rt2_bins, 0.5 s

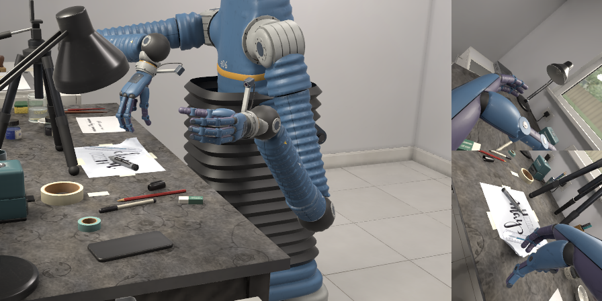R 457 169 60, -6 -5 -100, 86 50 -8, 63, tips 15 2 143, 24 81 142, 6 80 142, -9 31 70. L 476 655 196, 98 -14 13, -14 -99 0, 116, tips 15 27 139, 23 -111 142, 6 -111 142, -11 -111 137. Camera 946 1959 533, -38 -88 -28, -92 39 4

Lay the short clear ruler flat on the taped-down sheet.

0 181 137 128 132 87 185 180 128 137 129 128 119 128 128 120 128 128 128 128 128 128 128 128 128 128 0 128 128 128 128 128 128 128 128 128 128 128 128
